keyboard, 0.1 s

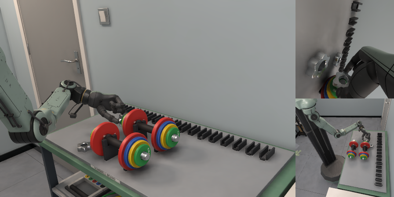R -147 468 1105, 63 40 -66, 68 11 72, 27, tips 18 25 148, 20 88 150, 8 54 76, -13 51 67. Base. Camera 554, -3 33 94, 100 8 0

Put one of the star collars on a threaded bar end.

> x14 thumb -2 -16 4 index -3 16 5 B 0 0 0.1
